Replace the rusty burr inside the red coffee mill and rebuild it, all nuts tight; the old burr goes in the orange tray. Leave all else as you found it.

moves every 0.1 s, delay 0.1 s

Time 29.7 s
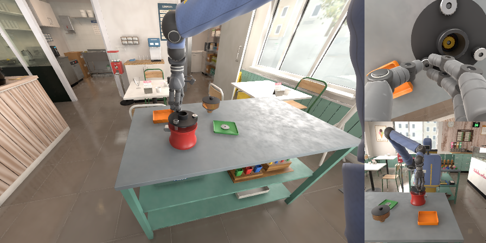C534 R492577393500600500478500402007t500485676i515514677m485513677e581459331

R498501498500450500500e489489491
R498501497500450500500
R498501497500449500500
R498501497500448500500e486488489
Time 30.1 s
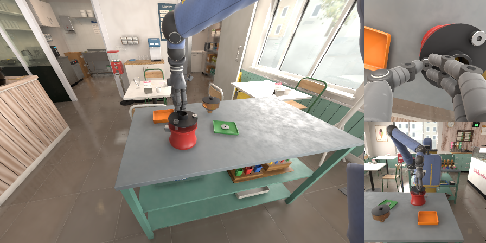C534 R492577393500600500550500414007t500485676i515514677m485513677e577453326

R498501497500448500500t500505498i500499500m500499500
R498501497501448500500
R499501497501448500500e485489488
R499501496500449500500
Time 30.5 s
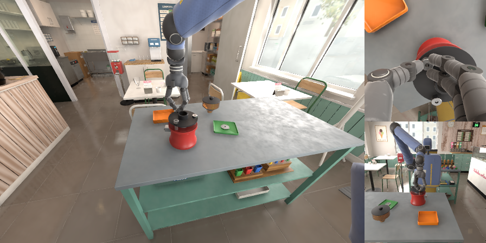C534 R491577393500600500597500474007t500485676i515515677m485514677e571447321

R499501496500448500500
R500501497500450500500e484491489
R500501497500451500500t500503499i500497499
R500498498500465500500t500501500i500499500m500499500e494497496
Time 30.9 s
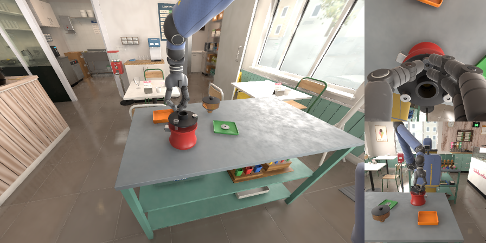C534 R491576392500600500588500547006t500486676i515515678m485514677e563442314

R500492498500484500500t500499500i500501500m500501500e504501501
R499491499500509500500t500498500i500502500m500502500e522513517
R498495500500534500500t500496500i500502500e536527533
R500499501500547500500t500496501m500503501e529527531
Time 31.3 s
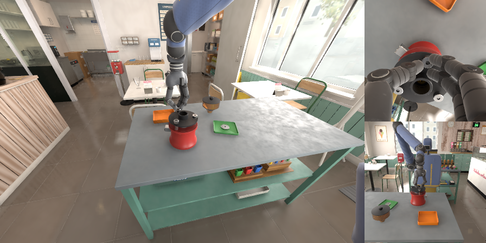C534 R491574392500600500585500553008t500485675i515516678m485515677e566443315

R500499500500549500500
R497498499500550499500
R498498499500550499500
R499500500500551500500t500499500m500501500e509515515
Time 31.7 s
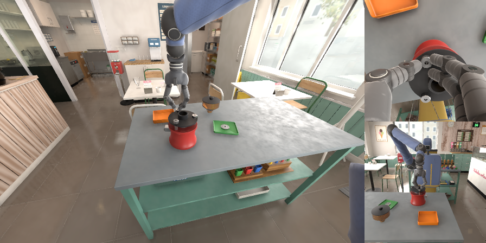C534 R491574392500600500598500480013t500482676i515517678m485517678e576452324

R501500500500550500500
R501499500500549500500
R500499500500548500500
R500499499500549500500e506514512
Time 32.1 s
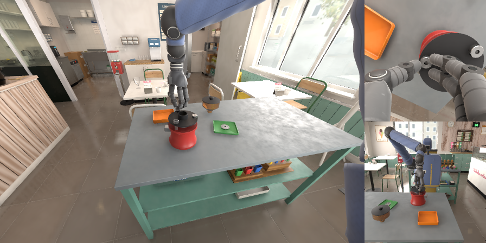C534 R492574393500600500557501418014t500481676i515517678m485517678e581458330

R500499499500548500500
R500499498500548500500
R500499499499549500500e505513511
R500499499499549500500
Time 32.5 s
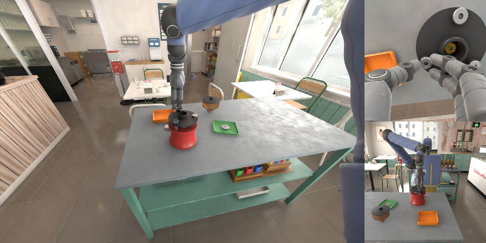C534 R492574393499600501486500401014t500481676i515517678m485518678e585464335

R500499498500548499500
R500499498500548499500e505512510
R500499498500548500500
R500498498500548500500e505512509
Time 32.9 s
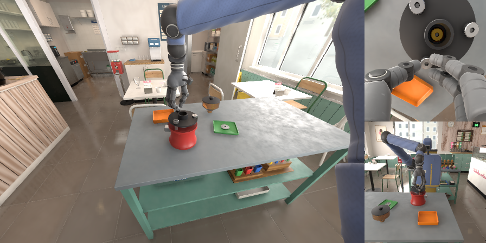C534 R493574392500600500429500430014t500481676i515517678m485518678e588469338

R500499498500548500500
R499499498500547500500e503512508
R499499497500547500500
R498499497500546500500
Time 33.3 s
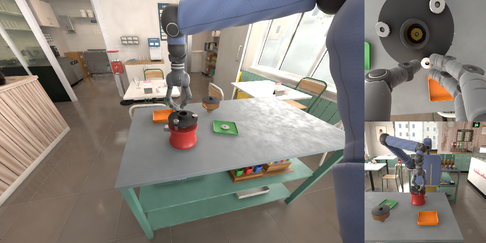C534 R493574392500600500400500505014t500481676i515517678m485518678e590474342

R499499498500546500500e502510507
R499499498500545500500e501506504
R498499497500544500500e498496498
R498500498500540500500t500504500i500497500m500496500e498495497
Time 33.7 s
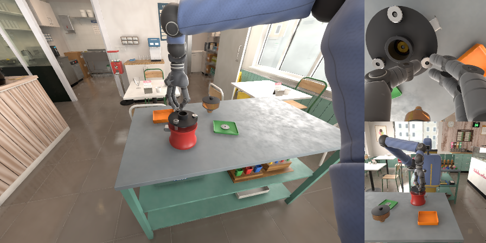C534 R493574392500600500422500563014t500481676i515517678m485518678e591477344

R498503498500524500500t500502500i500499500m500498500e499500500
R499509499t500505498i500497499m500496499e500501501
R500506499500501500500t500500501i500501500m500499500
Rt500503499i500498499m500497499
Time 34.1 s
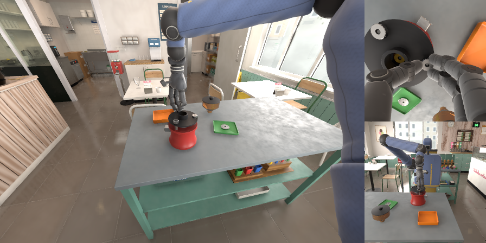C534 R492577391500600500451500587009t500484676i515515677m485515678e590475343

Rt500504499i500497499
Rm500496499
R499501499500496500500t500503499
R499501499500480500500i500497500
R500500499500462500500e497494496
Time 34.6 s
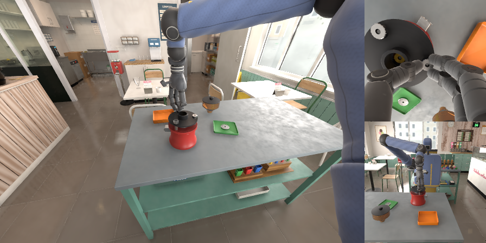C534 R492577391500600500451500587008t500485676i515515677m485515678e590475343

R500500499500454500500
R500501499500452500500e495491494
R500501500500453499500
R499501499500452499500e494491494
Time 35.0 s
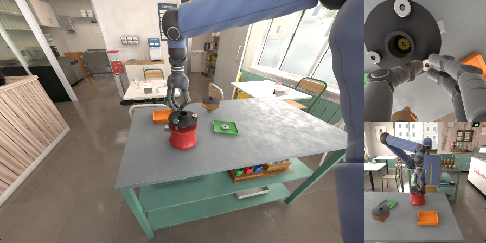C534 R493576392499600500408499540007t500485676i515515678m485514677e589471340

R499501499500451500500
R499501500500451500500e494491493
R499501499500450500500
R498501499500450500500e492489493
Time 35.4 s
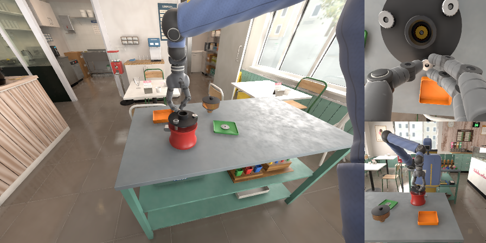C534 R493576393500600500405500468007t500485676i515515678m485514677e586466336

R498501499500450500500
R498501499500450500500i500498499m500499500
R498501499500451500500e490489492
R498501498501451500500
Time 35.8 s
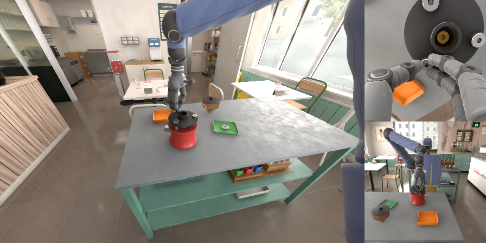C534 R492576393499600500453500412007t500484676i515514678m485513677e583461333

R498501498501450500500
R498501498500451499500e488489491
R498501498500450499500
R498501497500450500500e488489489
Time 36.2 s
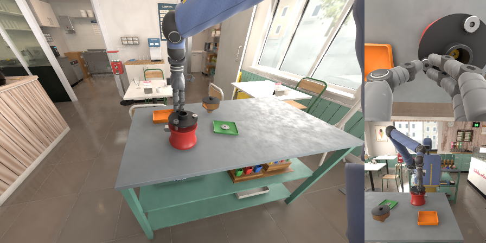C534 R492576393500600500525500403007t500484676i515514677m485513677e577455328

R498501497500448500500
R498501497500449500500
R498501497500448500500e486489489
R498501497500448500500
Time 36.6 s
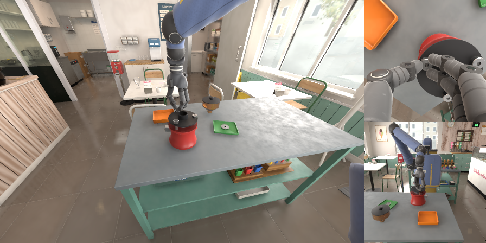C534 R491576393500600500579500439007t500484676i515514677m485513677e572449322

R499501497500448500500e485489488
R499501497500449500500
R499501497500451500500
R500501497500452500500
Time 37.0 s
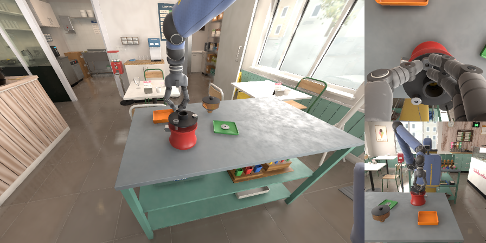C534 R491576392500600500598500522007t500485676i515515677m485514677e565443316

R500497497500464500500t500501500i500499500m500499500
R499492498500484500500t500499500i500501500m500500499e504500500
R499492499500506501500t500498500i500502500m500502500e520511514
R500495500500524500500t500499500i500500499m500499500e532522527
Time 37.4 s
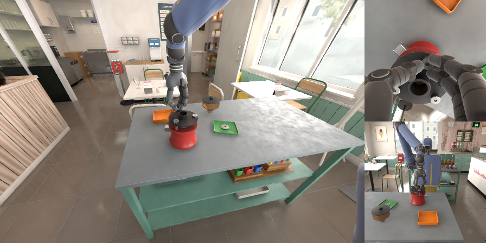C534 R492575392501600500576500566006t500485676i515514677m485514678e562440312

R500498500500533500500t500494500i500506500m500507500e535531536
R498499500500536500500t500494501m500507501e533536539
R498502499500526499500e522531532
R499506498500511499500i500503501e511522521
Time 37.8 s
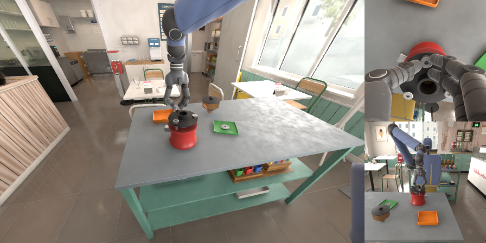C534 R491574392499600500596501527016t500480676i515519677m485518677e577452325

R498508498t500498500e506515514
R498507498500500500500t500501500m500499500e504513512
R499505499t500505500i500495500m500495500e503510510
Ri500495500e501505505
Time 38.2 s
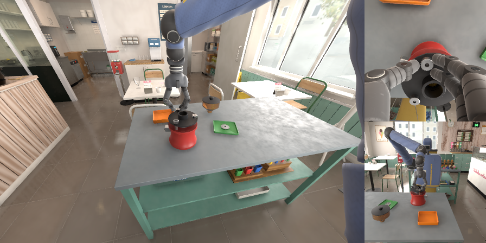C534 R491577392500600500599500517021t500478677i515522678m485521678e581459332

Rt500505500i500495500m500495500
Rt500502499i500499499m500499499
Rt500507497i500495498m500495498
Rt500512494i500490496m500492496
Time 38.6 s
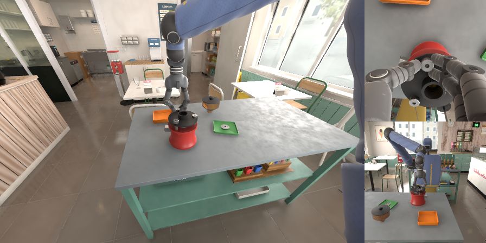C534 R491578392500600500599500517015t500481677i515519679m485517679e582460332

Rt500515494i500488496m500489496
hold
Ri500488496m500491497
hold
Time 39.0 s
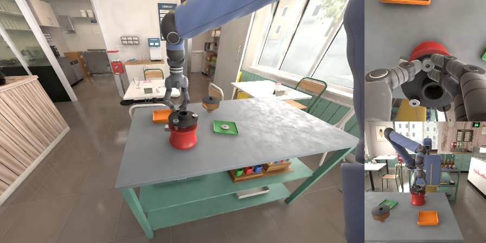C534 R491578392500600500599500517012t500483676i515519678m485515677e582460332

Rm500492497
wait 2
R500498499500489500500
R500498498500471500500
R500498498500461499500
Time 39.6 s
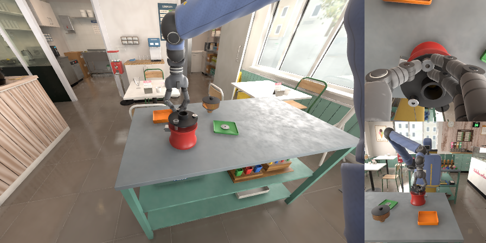C534 R491578392499600500597501524012t500483676i515519678m485515677e582460332

R500498498501458500500
R500498498501458500500e492489490
R500498498500459500500
R499496499500469500500
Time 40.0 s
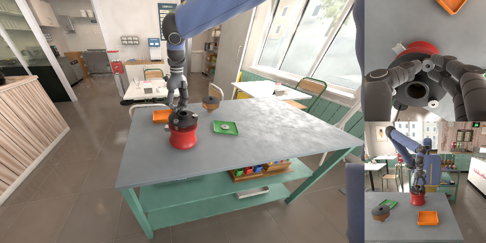C534 R492578391500600500565500576012t500483676i515519678m485515677e579455328

R499493499500486500500
R499489499i500487495
R499484499
R503482497500504500500
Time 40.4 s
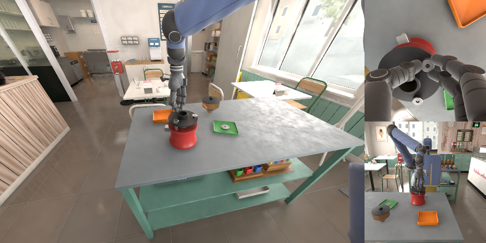C534 R492575391500600500541500591012t500483676i515519678m485515677e577452325

R509482495500510500500
R520486492500521500500
R533492488500533500500
R543497484500540500500e544507492
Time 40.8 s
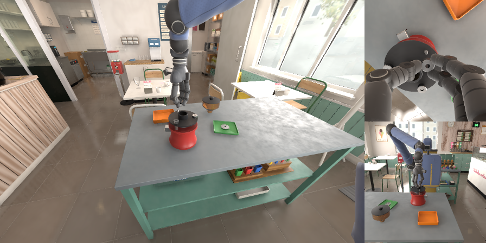C534 R497569390500600500556500583012t500483676i515519678m485515677e583450321

R547499482500543499500e546508489
R548500481500545499500e548512489
R547501482499545499500e548515488
R543505484499545500500e543516491
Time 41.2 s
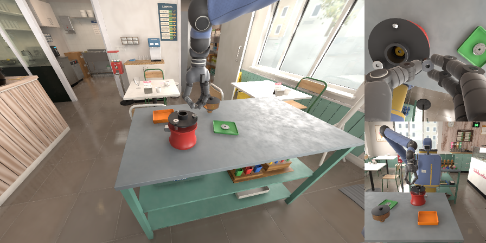C534 R517568382499600501595500531012t500483676i515519678m485515677e604454316

R537513486499546499500e539519495
R529523488499545499500m500493498e530522503
R521534491500545499500e525526510
R515541493500545499500e521528514
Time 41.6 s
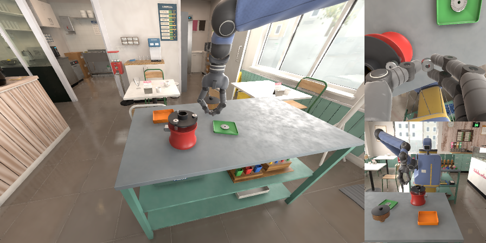C534 R534575377499600500593501463012t500483676i515519678m485515677e622463313

R514546493500545499500e519531516
R513547493500545500500e518531516
R513547494500545500500e517532516
R511543494500541500500e514530515
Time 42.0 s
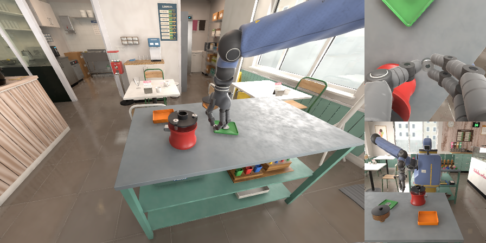C534 R541595374500600500547500412012t500483676i515519678m485515678e630475319

R508539495500536500500e511527513
R505528497500525500500e510526512
R502520498500513500500e511529512
R500513498e509524510
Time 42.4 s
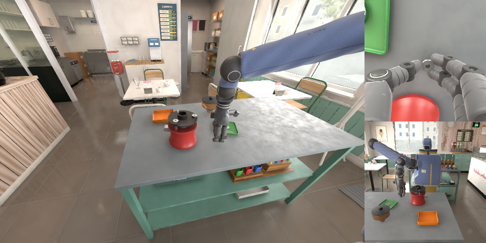C534 R545612372500600500499500400012t500483676i515519678m485516678e635487325

R499509498e505514506
R499504499501500500500e503507502
hold
hold
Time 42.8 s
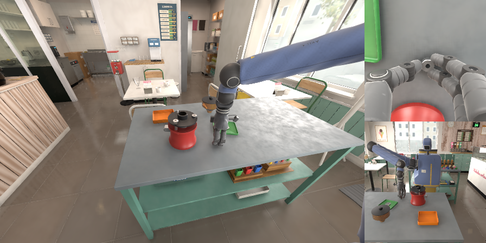C534 R545618372500600500492500400012t500483676i515519678m485516678e637493328

hold
hold
R499500499
hold
R499500499
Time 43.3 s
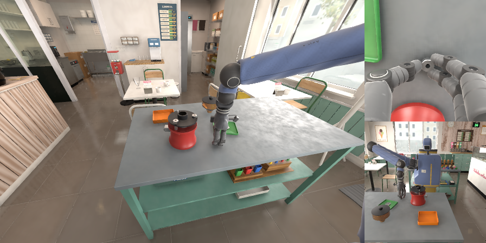C534 R545618372499600500492500400012t500483676i515519678m485516678e637493328

hold
hold
Rt500509496i500489496m500494498
Rt500503499i500496499m500498500
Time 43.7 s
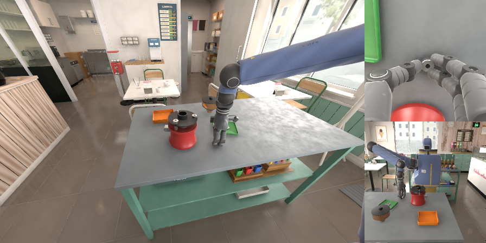C534 R545618372499600500492500400012t500483676i515519678m485515678e637494328

Rt500499500i500501500m500501500
Rt500498500i500502500m500502500
Rt500497500i500504500m500504500
Rt500496500i500504500m500505500
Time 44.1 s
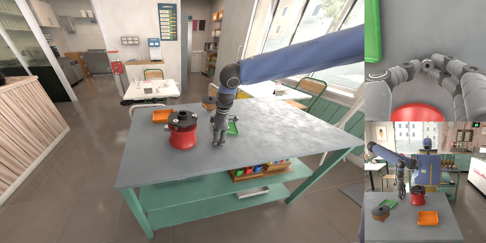C534 R545618372499600500492500400015t500481676i515520678m485516678e637494328

Rt500494500i500505500m500507500
Rt500496500
Ri500503500
Rt500499500i500501500
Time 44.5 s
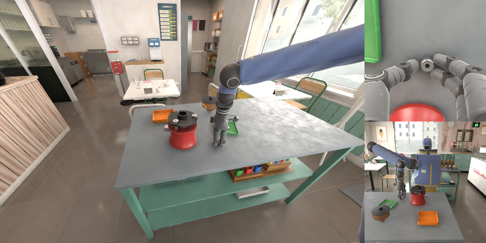C534 R545618372499600500492500400026t500475676i515525678m485523678e637494328

R499497499
R499492499
R499483499500501499500t500503500i500496500m500497500
R497470498500505499500t500502500i500498500m500499500
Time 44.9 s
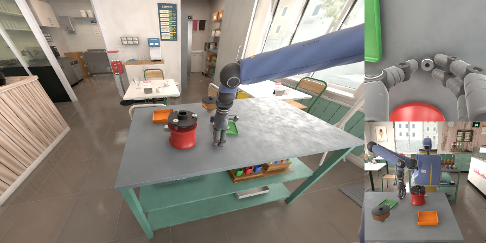C534 R545617372499600500492500400028t500475676i515526678m485524678e637493327

R493458498500511500500t500507498i500495499m500495499e499482488
R488451498500523500500t500501500i500499500m500499500e495479488
R484447498500535500500t500506498i500495498m500495499e492479490
R483448498500541500500t500499501i500498500m500500501e490480491
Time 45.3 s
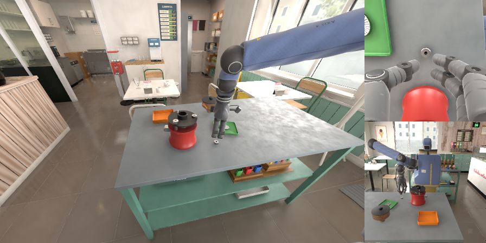C534 R542600372500600501473500404020t500479675i515522678m485521677e636485323

R483448498499543500500t500503499i500497499m500497499e489480492
R483452497499544500500t500497501i500500501m500501501e488482494
R482459497500544500500t500498501e488485497
R476472496500542500500i500501501e483489504
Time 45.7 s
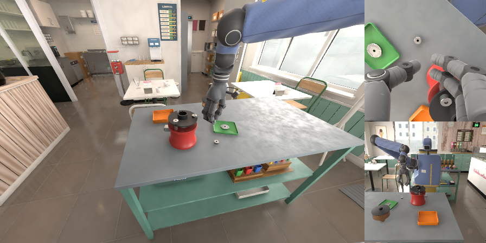C534 R535578371500600500420500441016t500481675i515520677m485519677e631476319

R468480495499541500500e478492511
R461489495499539500500e473494516
R457495494500537500500e471497518
R454498493500538500500e469499520
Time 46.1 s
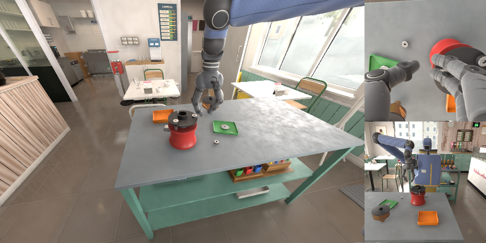C534 R524569370500600500400500492020t500478677i515521678m485521678e620471323

R454499492500538501500e469500520
R455499493500538501500e469501520
R460500494500539501500e472504518
R466502494500538501500e476505515
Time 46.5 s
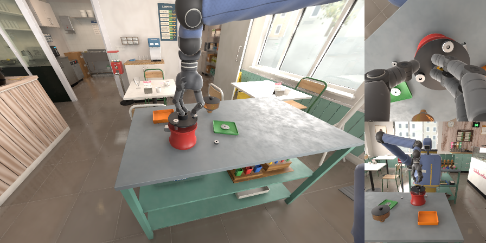C534 R502569367500600500417500555020t500478677i515521678m485521678e605469331

R476503495500529501500e483499507
R486504497500520501500e489493499
R494502498501510501500e496496497
Re501501499
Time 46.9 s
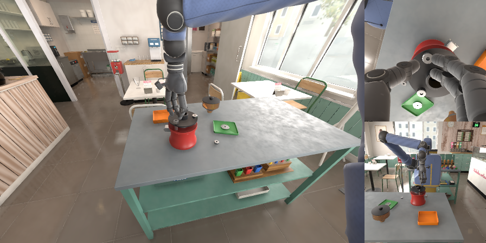C534 R491571365500600500449500586020t500478677i515521678m485521678e596467334

R500499499500500500500
hold
R499500499t500503500i500497500m500497500
R499505499t500503499i500498499m500497499
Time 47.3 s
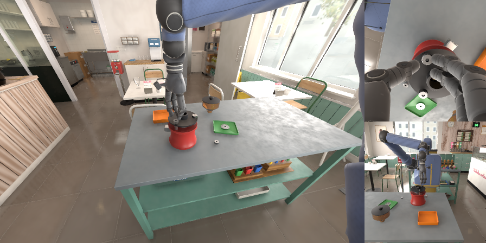C534 R491571365500600500452500588020t500478677i515521678m485521678e595467334

R499510499t500502500i500497500m500497500
R499512499t500503499i500498499m500497499
R499510499t500502500i500498500m500497500
R499506498t500504500i500496500m500496500
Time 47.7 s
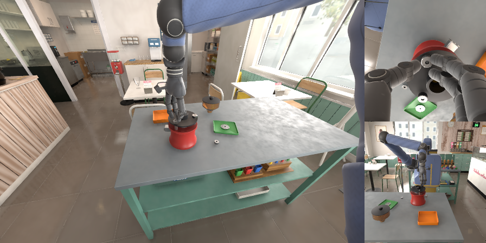C534 R491575366500600500452500588014t500481676i515518678m485517678e595469336

R499504498
R499502499i500496500
Rt500501499i500500499
Rt500503498i500499499m500498499
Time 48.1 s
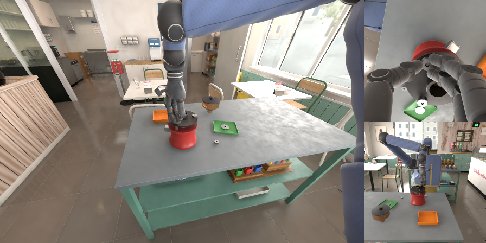C534 R491577366500600500452500588008t500484676i515515678m485514678e595470337

hold
R499500498500497500500t500504499i500497500m500497499
R500500499500480500500e500497497
R500500499500462500500
R500500499500455500500e499494495
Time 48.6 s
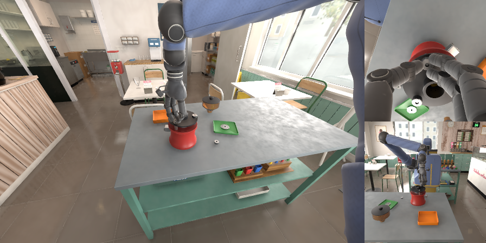C534 R491577366500600500435500576007t500485676i515515678m485513677e595469336

R500501499500453500500i500496499m500497499
R500501499500453499500i500497499e497493495
R499501499500453499500
R499501499500452499500e496492495
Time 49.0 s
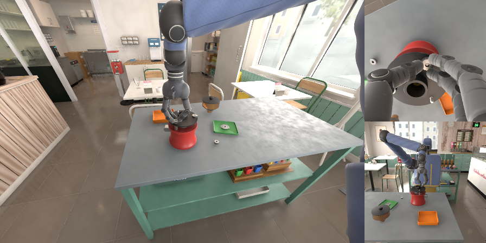C534 R491577366500600500401500515006t500485676i515515678m485514677e594466333

R499501499500453500500
R499501499500453500500e496493494
R499501499500452500500
R498501499500452499500e495493495
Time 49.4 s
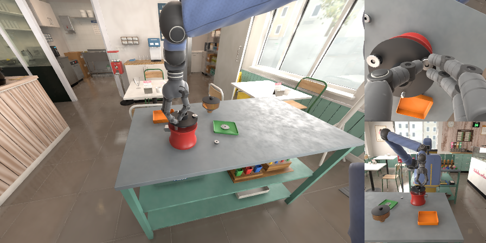C534 R491577367499600500416500446006t500485676i515514677m485513677e593462330

R499501499500453499500e494492494
R498501498500452500500
R499501498500451500500e495492493
R498501498500451500500
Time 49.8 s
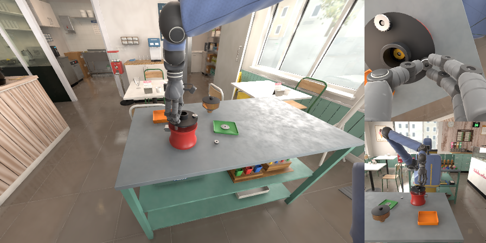C534 R491577367500600500473500404006t500485676i515514677m485513677e590458327

R498501498500452500500e493491493
R498501498500452500500
R498501498500450500500
R498501498500451500500e493491492
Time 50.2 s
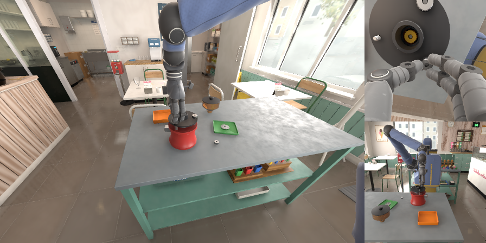C534 R490577367500600500545500411006t500485676i515514677m485512677e587453323

R498501497501451500500
R499501497501451500500
R499501497500451500500e492492491
R499501497500451500500
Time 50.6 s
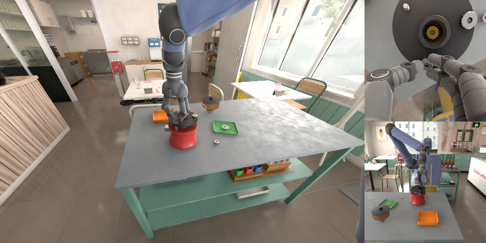C534 R490577367500600500590500457006t500485676i515514677m485512677e584449319

R499501497500450500500
R499501497500451500500e491491491
R500501497500451500500
R500500497500455500500t500502500i500498500m500499500
